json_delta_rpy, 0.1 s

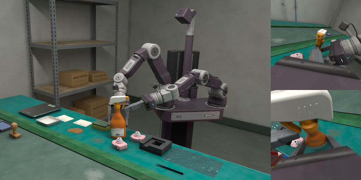R 350 -527 826, 66 -12 -74, -21 -98 -2, 80. L 359 -487 906, 6 -95 -32, -100 -7 0, 0. Camera 1526 -677 1326, -95 19 -26, 19 98 4

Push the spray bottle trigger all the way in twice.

{"right": {"grip": 0.55}}
